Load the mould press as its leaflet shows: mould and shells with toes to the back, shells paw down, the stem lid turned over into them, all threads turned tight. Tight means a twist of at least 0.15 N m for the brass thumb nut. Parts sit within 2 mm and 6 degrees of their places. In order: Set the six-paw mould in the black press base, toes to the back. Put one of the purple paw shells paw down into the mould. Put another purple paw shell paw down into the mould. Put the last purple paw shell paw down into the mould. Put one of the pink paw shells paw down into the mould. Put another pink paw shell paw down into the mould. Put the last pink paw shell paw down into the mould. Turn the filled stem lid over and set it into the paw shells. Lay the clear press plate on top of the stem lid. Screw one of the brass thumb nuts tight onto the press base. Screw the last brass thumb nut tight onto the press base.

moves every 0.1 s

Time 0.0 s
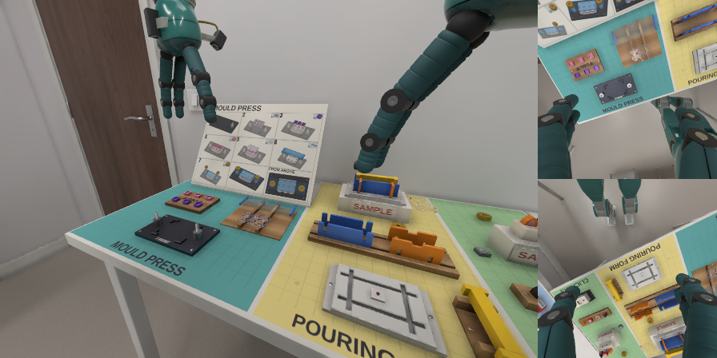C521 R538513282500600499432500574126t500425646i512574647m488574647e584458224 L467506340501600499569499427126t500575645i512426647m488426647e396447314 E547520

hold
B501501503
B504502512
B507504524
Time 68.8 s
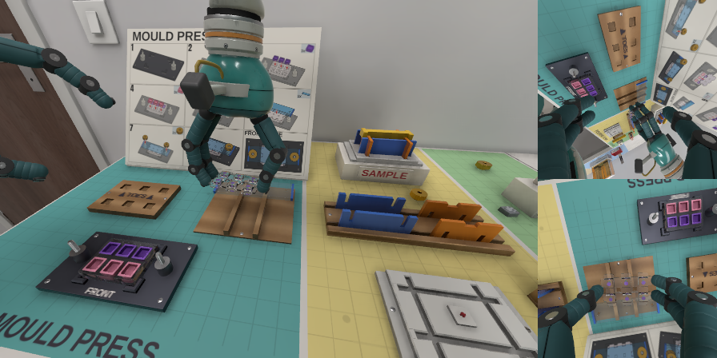C535 R489541309490598484405495530064t500459645i512540646m488540647e566479299 L444522306564573523526451583090t500557646i512449647m488449647e375490227 E488534

R487475516469528518500 L510483531522516461500t500494500i500512500m500512500
R485477516468530519500 L510484531522516461500t500493500i500512500m500512500
R484479515467530519500 L510485530521516461500t500492500i500505500m500505500
R484478515467530519500 L510487525518514466500t500491500i500505500m500505500
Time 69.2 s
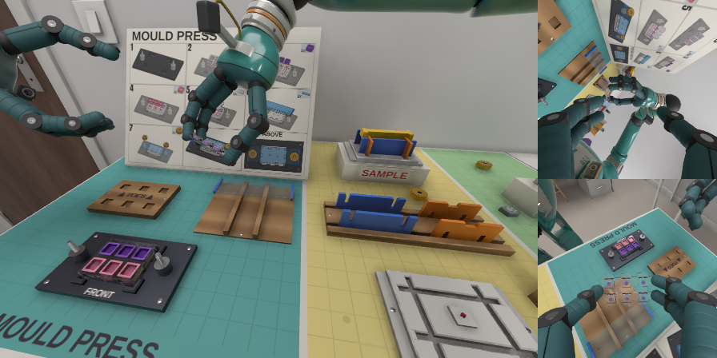C535 R481530314451574455429496571064t500459645i512540647m488540647e570486297 L449514319596519519505419559070t500548646i512460647m488460647e387510232 E488534

R484479515468530520500 L509490518514510475500t500490500
R484479513468530520500 L506494511509506486500t500496500i500501500m500501500
R484479512467530520500e517533486 L503498504504502494500i500504500m500504500
R484479512468530519500 Lt500497500i500501500m500501500
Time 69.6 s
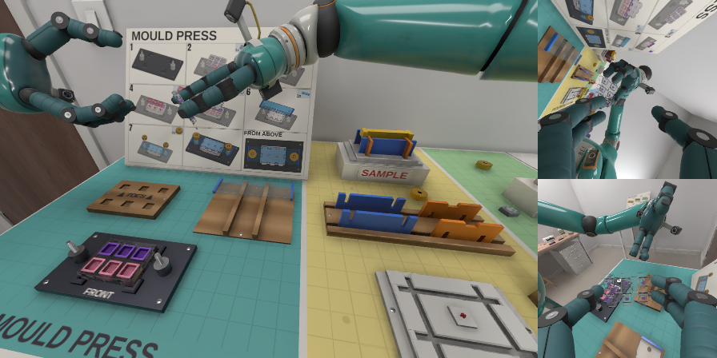C535 R473519321414532460465521591064t500459645i512540647m488540647e575499292 L451512322599500513493413549061t500542646i512464647m488463647e397514241 E488534

R484480511469529519500 Lt500497500i500502500m500502500
R486483509473525517500 Lt500496500i500502500m500502500
R489488506480519513500 L500500500t500499500i500501500m500501500
R493492503488511508500 Lt500498500i500499500m500499500
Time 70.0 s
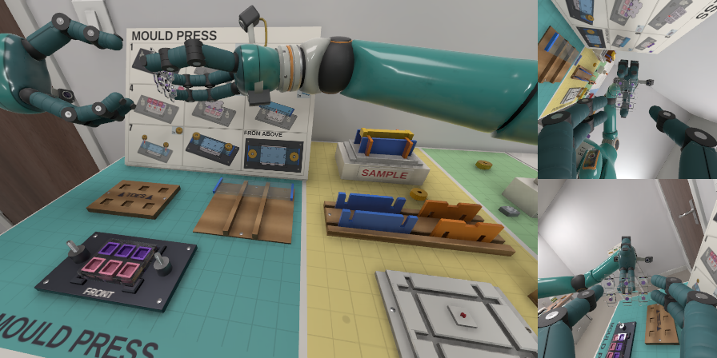C535 R467512325401502485488548587064t500459645i512540647m488540647e580513284 L451511322599500513493413549057t500539646i512465647m488465647e397515240 E488534

R497497501495505503500 Lt500499500
R499499500
R500500499500500500500
hold
hold
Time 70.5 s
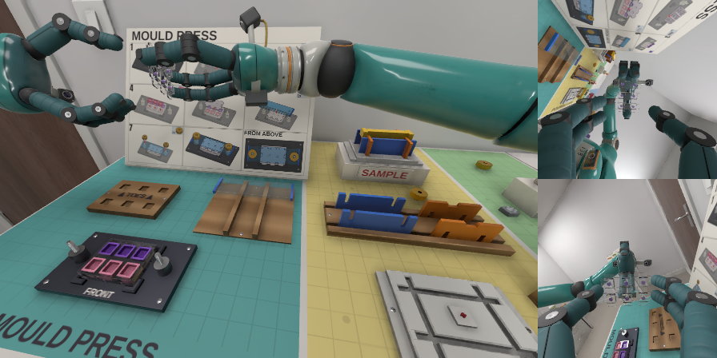C535 R467512325401501488490550586064t500459645i512540647m488540647e581514283 L451511322599500513493413549057t500538646i512464647m488464647e397515240 E488534

L509501502500501500500
L519501504500502499500
L523501505500502499500
L521500505500502499500
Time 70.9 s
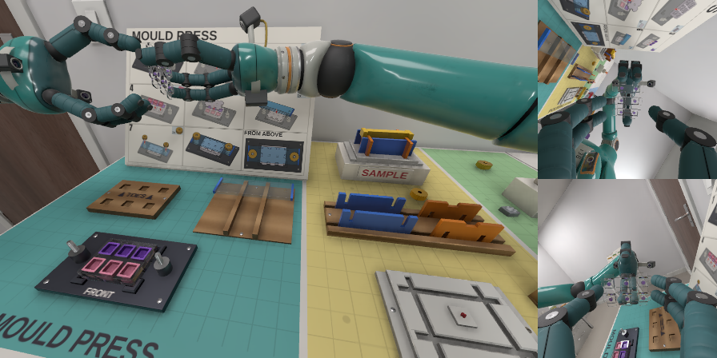C535 R467512325401501487489550586064t500459645i512540647m488540647e581514283 L457512324599499511494413550057t500538646i512464647m488464647e400515243 E488534

L517500503
L514500502
L508500501
hold
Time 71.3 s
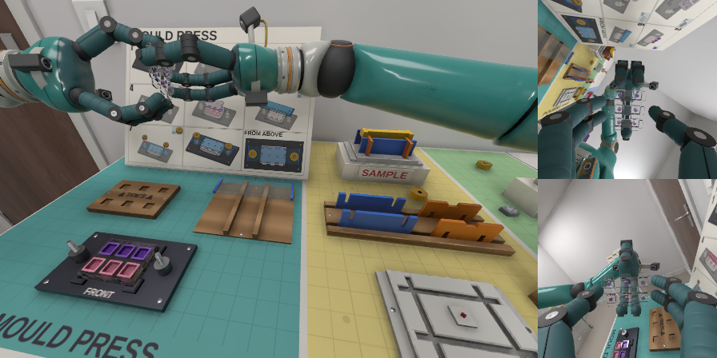C535 R467512325401501487489550586064t500459645i512540647m488540647e581514283 L463512325600498510494413550057t500538646i512464647m488464647e403516244 E488534

hold
Lt500496500i500504500m500504500
Lt500488500i500512500m500512500
Lt500488500i500512500m500512500
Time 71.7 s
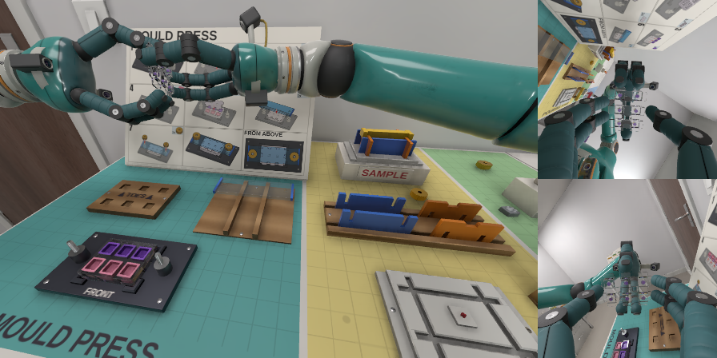C535 R467512325401501487489550586064t500459645i512540647m488540647e581514283 L463512325600498510494413550046t500532646i512469647m488469647e403516244 E488534

Lt500498500i500501500m500501500
Lt500499499i500500499m500500499
hold
Lt500495499i500505499m500505499
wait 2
Ri500498500m500498500
Rt500501500i500499500m500499500
Rt500499500i500501500m500501500
Rt500498500i500502500m500502500
